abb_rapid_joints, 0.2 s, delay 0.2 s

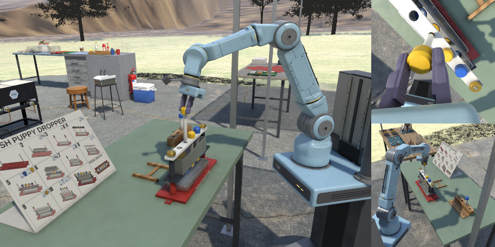R joints -5 22 -9 87 -1 64 127, 627 13 300, 31 14 -94, 42 -91 0, 27. Torso joints 515. Camera 798 1012 596, -17 -93 -33, -98 19 -2
MoveAbsJ [-5.1,22.2,-9.5,86.7,-1.4,63.7,127.4], vmax, fine, tool0;
g_MoveTo 27.4;
Set_torso [514.6];

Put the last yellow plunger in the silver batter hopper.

MoveAbsJ [-5.3,22.3,-9.5,88.3,-0.8,61.5,127.8], vmax, fine, tool0;
g_MoveTo 19.4;
